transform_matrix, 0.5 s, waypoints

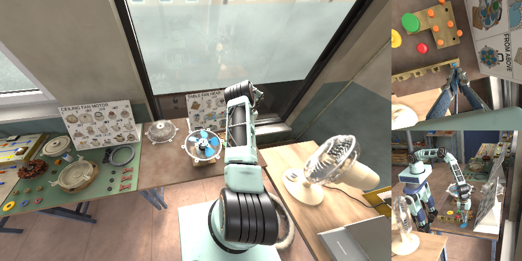R 571 -340 68, -1 -1 -100, 100 1 -1, 3. Base. Camera -3 121 789, 65 -12 -75, -18 -98 0
matrix: -0.012 1.000 -0.005 0.571 1.000 0.012 -0.006 -0.340 -0.006 -0.005 -1.000 0.068; gripper: 0.003
base: 0.000 0.000 0.000

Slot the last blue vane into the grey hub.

matrix: -0.012 1.000 -0.005 0.571 1.000 0.012 -0.006 -0.340 -0.006 -0.005 -1.000 0.081; gripper: 0.000
